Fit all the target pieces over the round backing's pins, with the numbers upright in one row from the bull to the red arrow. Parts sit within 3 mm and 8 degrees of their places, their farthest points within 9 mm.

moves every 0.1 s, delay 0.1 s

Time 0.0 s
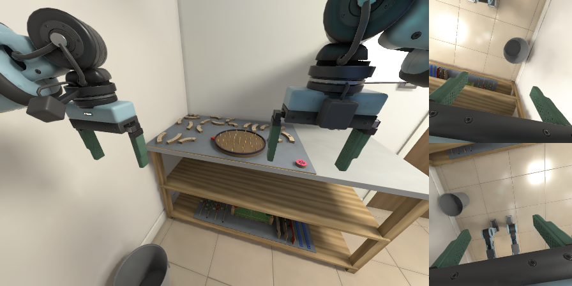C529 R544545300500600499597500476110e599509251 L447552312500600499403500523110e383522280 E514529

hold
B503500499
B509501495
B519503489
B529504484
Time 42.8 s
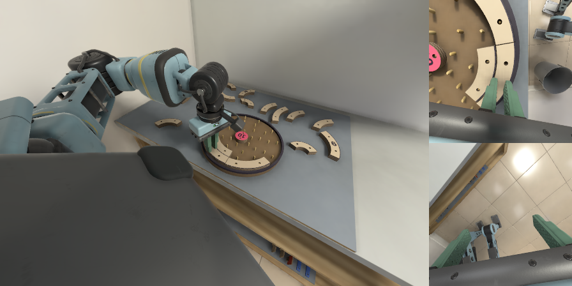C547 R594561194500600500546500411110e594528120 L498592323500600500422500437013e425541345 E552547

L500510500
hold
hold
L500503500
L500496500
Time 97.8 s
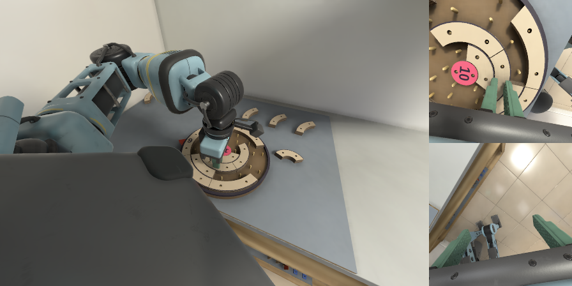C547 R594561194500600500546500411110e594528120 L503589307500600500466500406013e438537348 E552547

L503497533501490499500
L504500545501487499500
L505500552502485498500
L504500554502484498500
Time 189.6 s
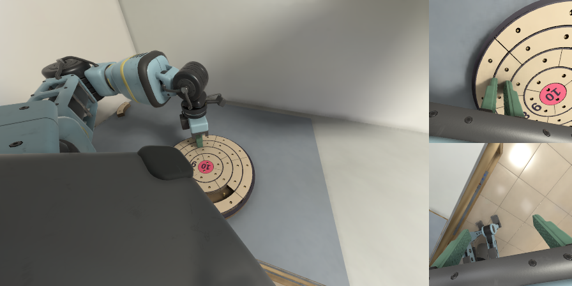C547 R595562194500600500546500411110e594528120 L487593331500600500527500404013e412543340 E552547

L500494500
L499487501
L497485502500501500527
L489490506501505500500
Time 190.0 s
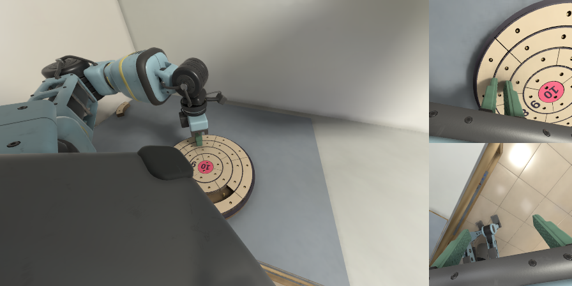C547 R595562194500600500546500411110e594528120 L487590330500600500526500404013e412542340 E552547

L480496512502510500500
L468500519502515501500
Re501500500 L459500524502519502500e462500474
L454500527503522503500
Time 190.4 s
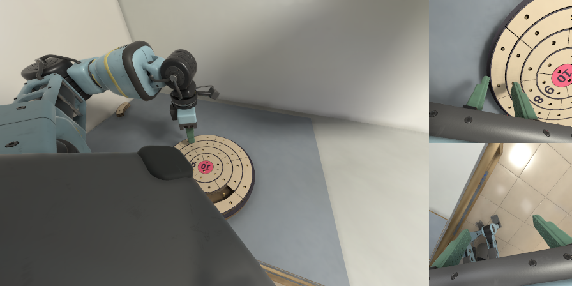C547 R595562194500600500546500411110e594528120 L479588335499600502513502401040e403541335 E552547

L453500528503523503500
L451500528503523503500
L452500528503523503500
L452500528503523504500e477501471
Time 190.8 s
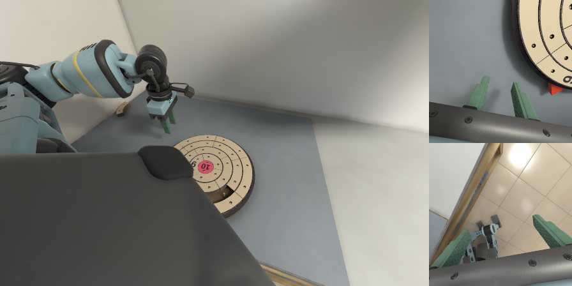C547 R595562194499600500546500411110e594528120 L458588347497600506479506402040e387541321 E552547

L452500528502523505500e482503475
L452500528502523505500e485501477
L452500528502523505500e487500479
L453500528502523505500e489499481
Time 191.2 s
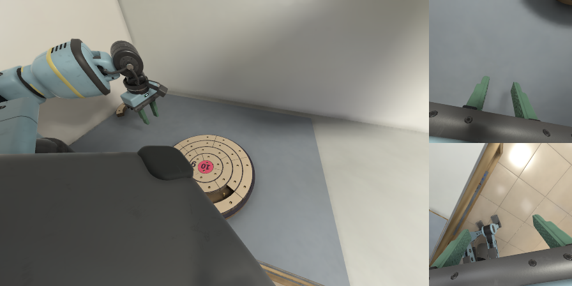C547 R595562194499600500546500411110e594528120 L437588360494599511447506415040e378541309 E552547

L453500529502523505500e491499484
L452499528502523505500e494498488
L452500528502523506500e496498492
L453501528502523507500e497499494
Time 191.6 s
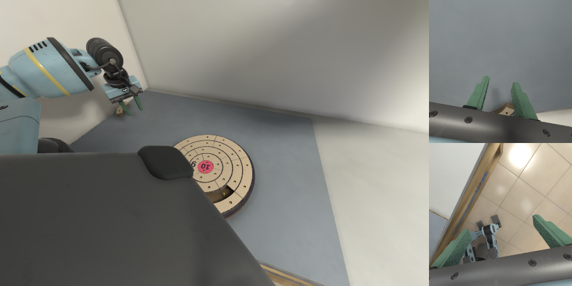C547 R595562194500600500546500411110e594528120 L416588372493599516422504438040e374541303 E552547

L454501528502522506500e499499498
L458502524501520506500e500499500
L465503520501517505500e501499502
L479502514501511503500e501500502
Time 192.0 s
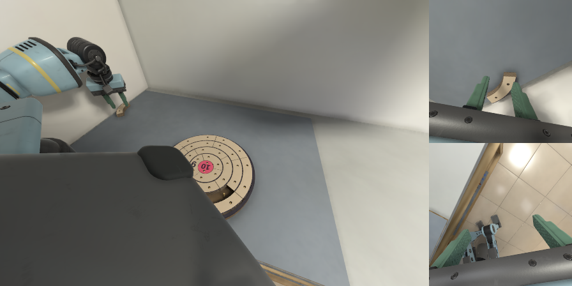C547 R595562194500600500546500411110e594528120 L396588383490597520406497466040e373541301 E552547

L490501507500505502500
L497500502500502501500
hold
L500500500
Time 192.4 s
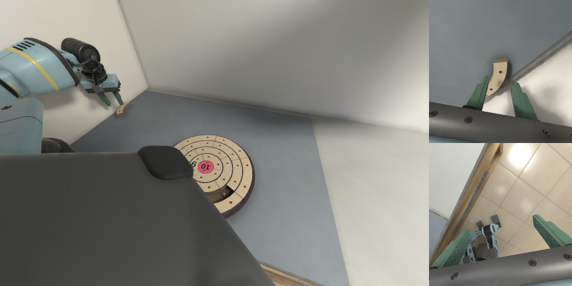C547 R595562194500600500546500411110e594528120 L390589387489597521403494477040e374540302 E552547

hold
L500501501
L500505502499500500500
L500509503498500500500
L500512503498500500500
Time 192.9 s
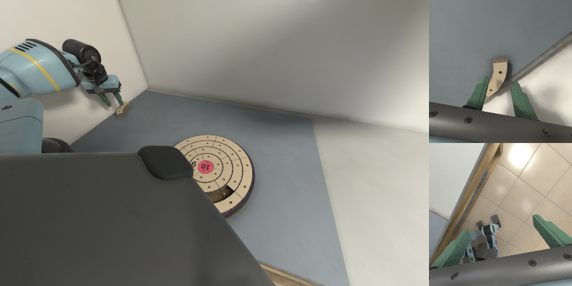C547 R595562194500600500546500411110e594528120 L389591388489597521403494477040e374541303 E552547

L500514503
L499516503
L499516503e501505502
L499512502
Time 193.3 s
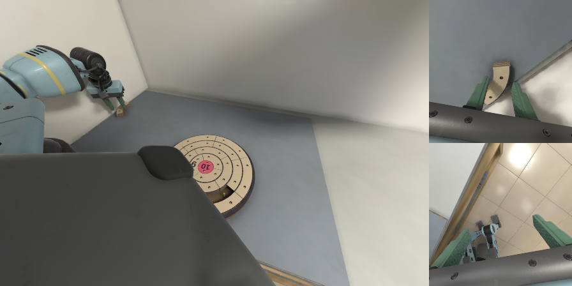C547 R595562194500600500546500411110e594528120 L389597389489598519403494477040e375541305 E552547

L499506501
hold
hold
L500500500500500500485
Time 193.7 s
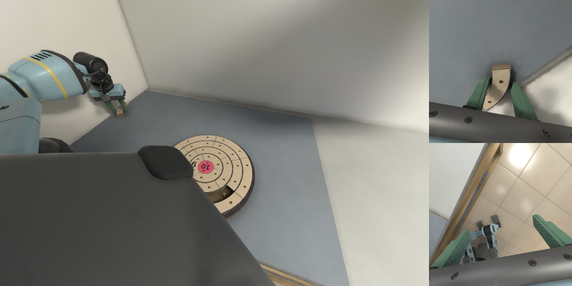C547 R595562194500600500546500411110e594528120 L389600390489598519403494477040e375542305 E552547

hold
hold
hold
L500499500
L500493500
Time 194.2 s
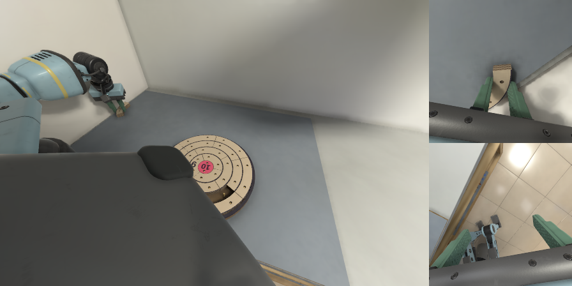C547 R595562194500600500546500411110e594528120 L389600390489598519403494477027e375542305 E552547

L500485500
L500471500
L500462500e501496502
L502469499499499499500
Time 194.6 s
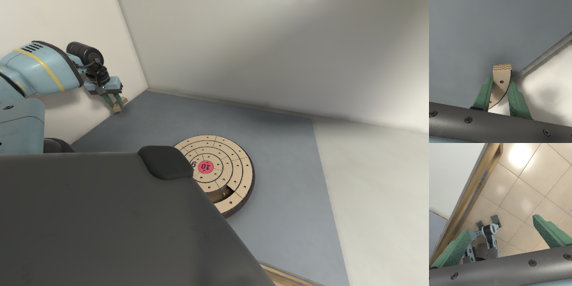C547 R595562194500600500546500411110e594528120 L389590390489598519403494477027e375540305 E552547

L505482498499498499500
L513493495500496500500
L522498491500493499500
L533500486499489498500e502501504
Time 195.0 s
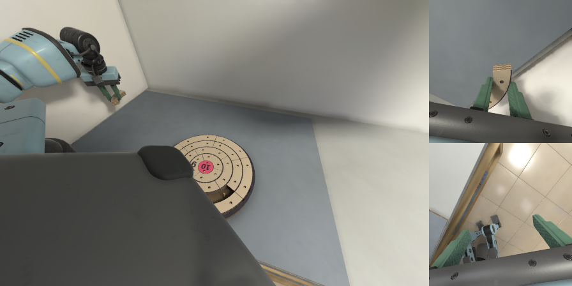C547 R595562194500600500546500411110e594528120 L393583388489598518404495472027e376539306 E552547

L542500483498486498500e503501505
L547500481499484498500e505502509
L549500479499483498500e507502512
L549501477498483498500e508499513
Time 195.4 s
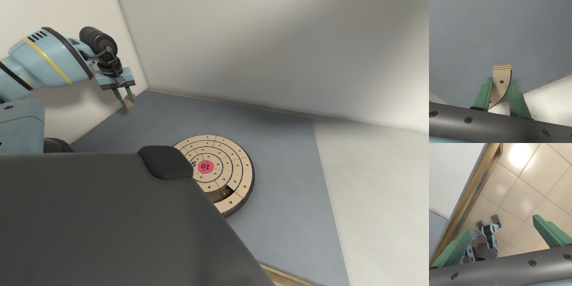C547 R595562194500600500546500411110e594528120 L411583380488598515412497452027e377540308 E552547

L548501476498483498500e509500514
L547500476498483498500e511503517
L546499475499483498500
L545500474499483498500
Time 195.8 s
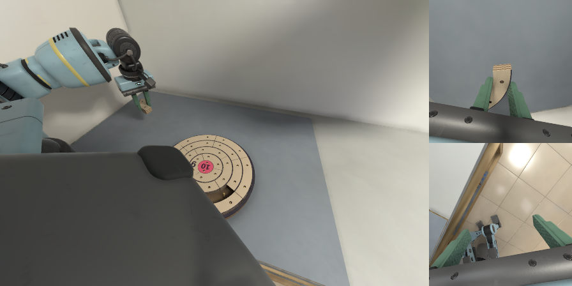C547 R595562194500600500546500411110e594529120 L432583370488599510427497432027e381540314 E552547

L543501472498483499500
L542500470498483499500
L540500469498483499500
L539500468499483499500
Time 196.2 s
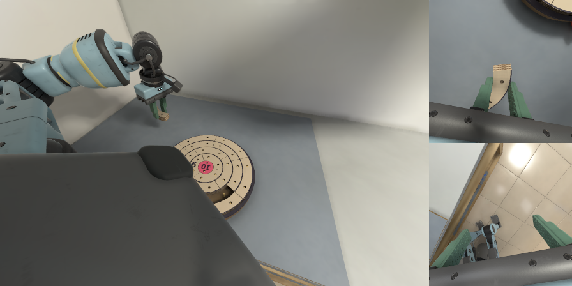C547 R595563194500600499546500411110e594528120 L451583357487599505446497416027e388540323 E552547

L538500467499482500500
L536500464498482500500
L535500463498483500500
L534500462499483500500
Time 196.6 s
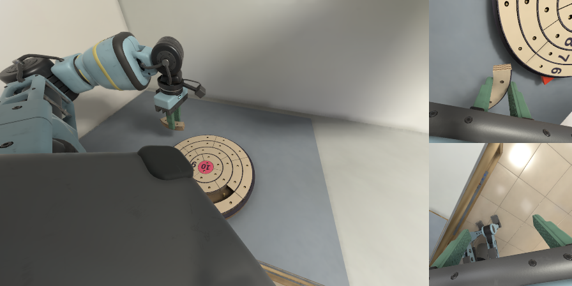C547 R595563194500600500546500411110e594528120 L467583342486599500470495405027e398540332 E552547

L532500460499483501500
L531500458499482501500
L530500458499482501500e539501519
L528500457499483501500e540499517
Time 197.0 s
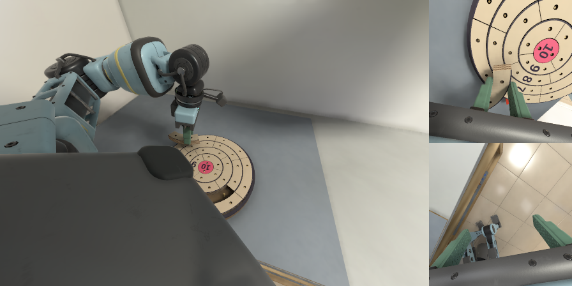C547 R595562194500600500546500411110e594528120 L481583324485599495495495400027e413542341 E552547

L527500455499483501500e546498514
L527500454499483502500e550499513
L526500454498483502500e552497509
L525502455498483502500
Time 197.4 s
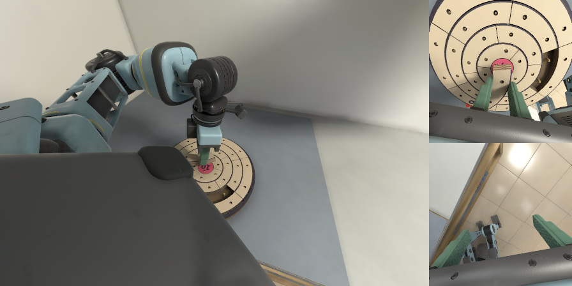C547 R595562194500600500546500411110e594528120 L493583304484598491520494402027e434541347 E552547

L523504457499484502500
L518509464499487502500
L513512474499490501500
L508510485500494500500
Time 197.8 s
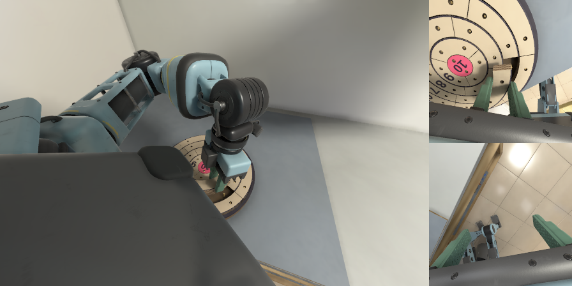C547 R595562194500600500546500411110e594528120 L502586288484598486541494409027e455541348 E552547

L504506492500497500500
hold
hold
hold
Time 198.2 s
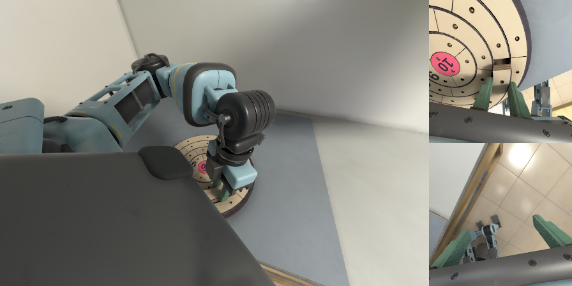C547 R595562194500600500546500411110e594528120 L504588284484598486544494411027e461543348 E552547

hold
L502502502
L504504503
L503507502
L501508500
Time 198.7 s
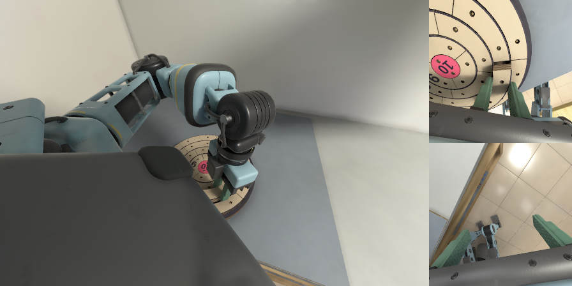C547 R595562194500600500546500411110e594528120 L505589285484598486544494411027e460544348 E552547

L500508500
L500507500
L500507500
L500508500
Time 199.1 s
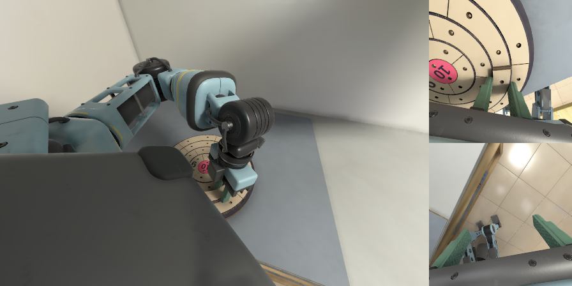C547 R595562194500600500546500411110e594528120 L505592285484598486544494411027e460545348 E552547

hold
hold
L500504500
L500500500499499500504e499497500
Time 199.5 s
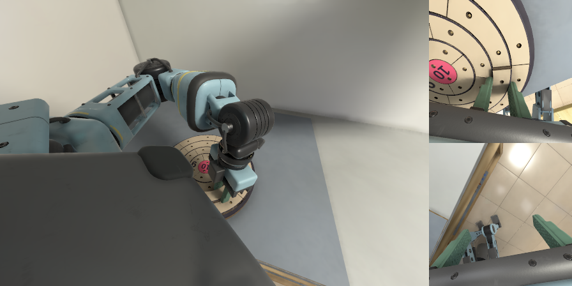C547 R595562194500600500546500411110e594528120 L505592285484598486544495411027e461546348 E552547

hold
hold
L500500500
L500499500
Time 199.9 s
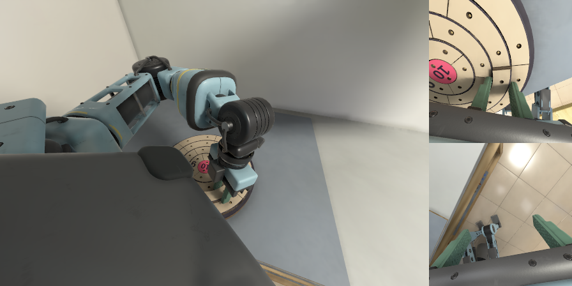C547 R595562194500600500546500411110e594528120 L505592285484598486545494411031e460544348 E552547

L500492500
L499486500
L496490499501501501500
L492496497501501503481
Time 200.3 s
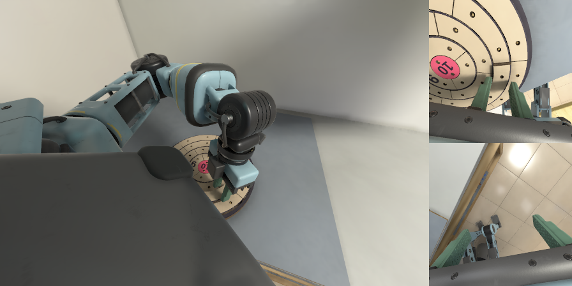C547 R595562194500600500546500411110e594528120 L504588285484598486545494411031e460543348 E552547

L487500494501501506500
L484501493501501507500
L490504496501501504500
L496507498
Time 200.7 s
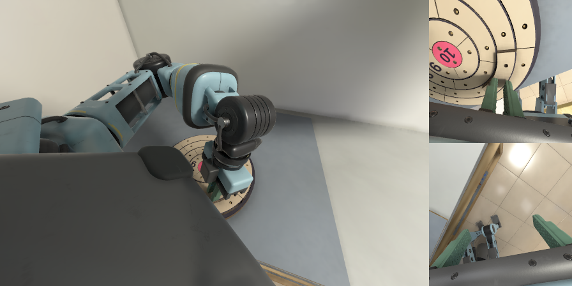C547 R595562194500600500546500411110e594528120 L499588283476596488544499410012e462542348 E552547

L499508500
L500507500
L501507500
L500507500
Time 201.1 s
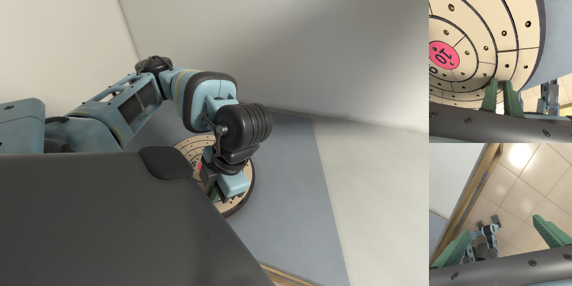C547 R595562194500600500546500411110e594528120 L499591283476596488544500410012e462544347 E552547

L500507500
L500508500
hold
hold
hold
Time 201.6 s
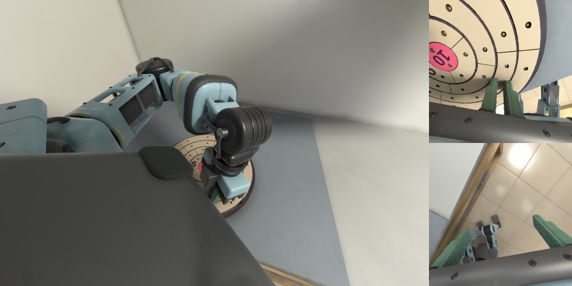C547 R595562194500600500546500411110e594528120 L499592283476596488544500410012e463545348 E552547

L500501500
L500494500
L499488501e498489500
L499485502500500500540
L497490507500500500540
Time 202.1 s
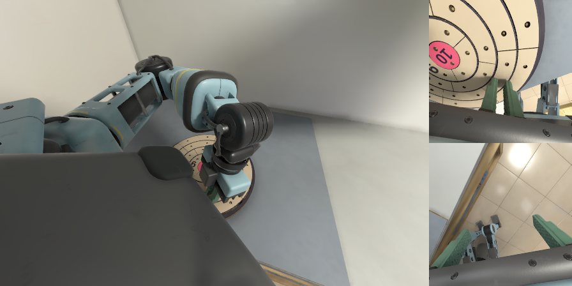C547 R595562194500600500546500411110e594528120 L498590283476596488544500410012e462543347 E552547

L495496514501500499540
L490498525501500498540
L487497535502500497530
L484495542502500496500
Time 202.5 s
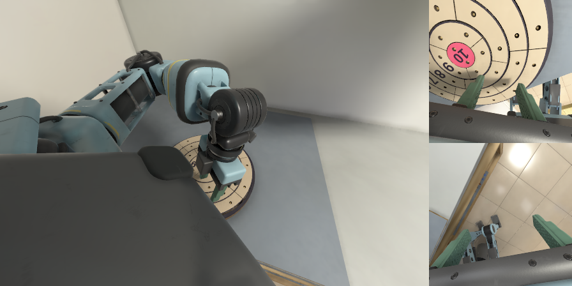C547 R595562194499600500546500411110e594528120 L496587289477597489544500410064e454541348 E552547

L481493546502500496500
L480492547503500496500
L480491546503500496500
L479490546502500496500
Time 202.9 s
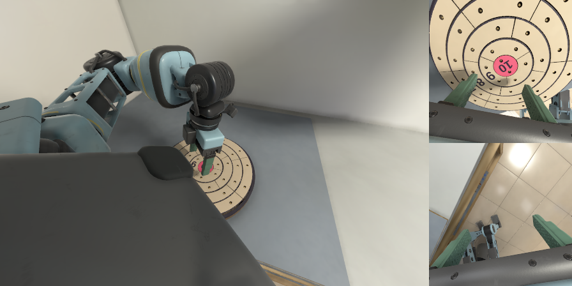C547 R595562194500600500546500411110e594528120 L488584308483598492544500410080e429541346 E552547

L478489546502500496500
L477488546503500496500
L477487545503500495500
L475486545503500496500
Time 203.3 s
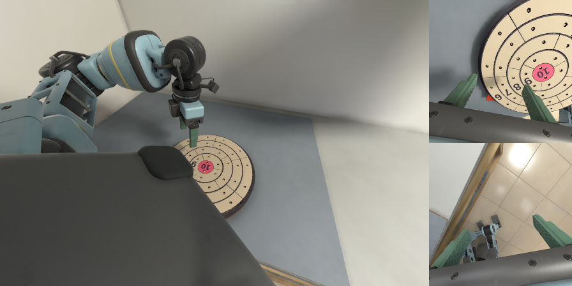C547 R595562194500600500546500411110e594528120 L479579329490599494544499410080e410540339 E552547

L474486545503500496500
L475487542503501496500
L477488539503501496500e486502490
L481492532502500497500e490503493
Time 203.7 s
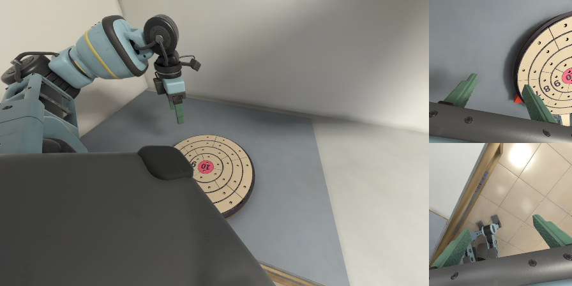C547 R595562194500600500546500411110e594528120 L468573348496600498544500410080e398540332 E552547

L485496524501500498500e494502495
L491499515501500499500
L496501507
hold
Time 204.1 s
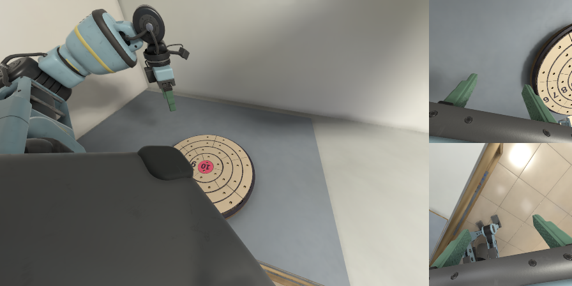C547 R595562194500600500546500411110e594528120 L461571359500600499544499410080e395540329 E552547

hold
hold
hold
hold
